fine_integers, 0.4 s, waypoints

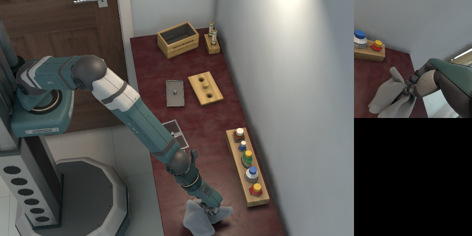R 592 -411 918, -1 1 -100, 77 -63 -1, 0, tips 16 34 125, 22 50 126, 3 48 125. Base. Camera 429 -1009 2255, 6 58 -81, 99 -10 0
59238,-41126,91769,-28289,-13418,11,24,1618,3380,12511,2191,5042,12572,294,4766,12531,0,0,0

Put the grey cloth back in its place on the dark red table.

59552,-43432,85465,-28481,-13274,-10,0,1954,6832,10975,1798,2670,11381,521,3718,11909,-11,0,-3
